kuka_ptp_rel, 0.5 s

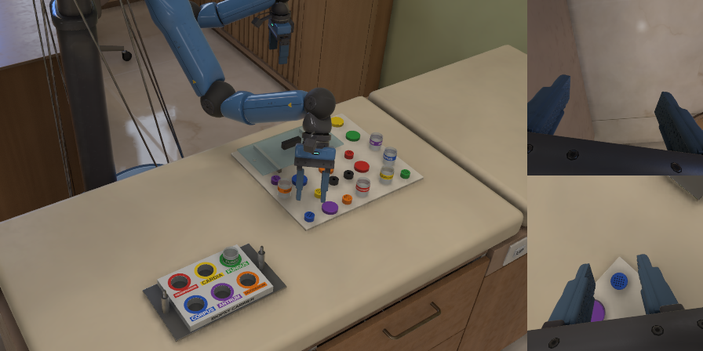R joints 52 28 88 -26 -100 -128, 344 -718 875, -20 -46 -87, -92 39 0, 48. L joints -18 22 93 0 -115 18, 529 67 816, 0 0 -100, 0 100 0, 94. Torso joints 598. Base. Camera -170 -1821 1925, 26 73 -63, 95 -30 4

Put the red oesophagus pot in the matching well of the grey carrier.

R: PTP_REL {A1 -13.12, A2 8.73, A3 -15.56, A4 -2.82, A5 0.42, A6 14.06}
